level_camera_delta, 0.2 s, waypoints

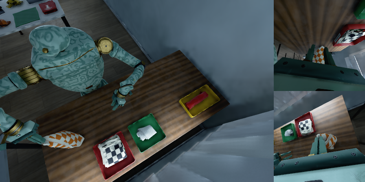R -483 668 31, 39 85 -35, -87 23 -43, 3. L -172 854 271, -50 76 -42, 37 -24 -90, 30. Base. Camera 1005, 0 91 42, 100 0 0

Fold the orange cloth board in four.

R503485510494485506501 L500500500 B500500500
